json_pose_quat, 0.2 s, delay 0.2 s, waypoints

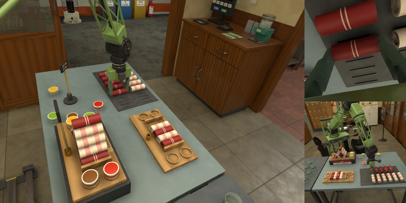R 891 143 23, 0 0 -100, 89 -45 0, 77. Base. Camera 255 -402 595, 70 38 -60, 53 -84 9
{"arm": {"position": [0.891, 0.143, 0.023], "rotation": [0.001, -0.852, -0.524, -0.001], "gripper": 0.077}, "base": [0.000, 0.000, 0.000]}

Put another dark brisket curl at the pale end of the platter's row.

{"arm": {"position": [0.887, 0.130, 0.040], "gripper": 0.076}, "base": [0.000, 0.000, -0.001]}
